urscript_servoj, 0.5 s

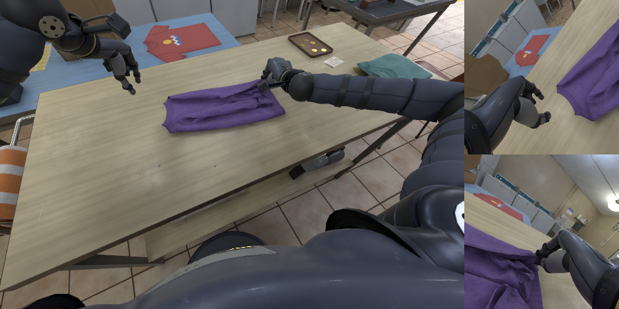R joints 81 64 -97 110 7 -48 93, 643 -289 896, 54 3 -84, 84 -9 54, 0, tips 15 45 124, 26 50 126, 5 45 123, -10 43 56, -22 42 51. L joints 82 39 -62 104 63 -87 43, 578 131 1002, 0 -1 -100, -96 27 0, 18, tips 15 -24 125, 15 -70 126, 7 -44 75, -10 -40 66, -22 -39 60. Torso joints 600. Base. Head -15 58. Camera 117 -18 1296, 51 -14 -85, -26 -97 0
servoj([1.4148, 1.1094, -1.6897, 1.9259, 0.1240, -0.8408, 1.6292]) # right
rq_move(255) # right
set_thumb([0.015, 0.045, 0.124]) # right
set_index([0.026, 0.050, 0.126]) # right
set_middle([0.005, 0.045, 0.123]) # right
set_ring([-0.010, 0.043, 0.056]) # right
set_little([-0.022, 0.042, 0.051]) # right
servoj([1.4355, 0.6843, -1.0866, 1.8137, 1.1051, -1.5114, 0.7424]) # left
rq_move(207) # left
set_thumb([0.015, -0.024, 0.125]) # left
set_index([0.015, -0.070, 0.126]) # left
set_middle([0.007, -0.044, 0.075]) # left
set_ring([-0.010, -0.040, 0.066]) # left
set_little([-0.022, -0.039, 0.060]) # left
set_torso([0.600])
set_base([0.000, 0.000, 0.0000])
set_head([-0.2610, 1.0134])

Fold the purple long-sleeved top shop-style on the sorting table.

servoj([1.2876, 1.1358, -1.6516, 1.9766, -0.1581, -0.8891, 1.8302]) # right
set_thumb([0.021, 0.080, 0.103]) # right
set_index([0.017, 0.030, 0.116]) # right
set_middle([0.005, 0.033, 0.115]) # right
set_little([-0.021, 0.041, 0.052]) # right
set_little([-0.021, -0.039, 0.059]) # left
set_base([0.000, 0.000, 0.0001])
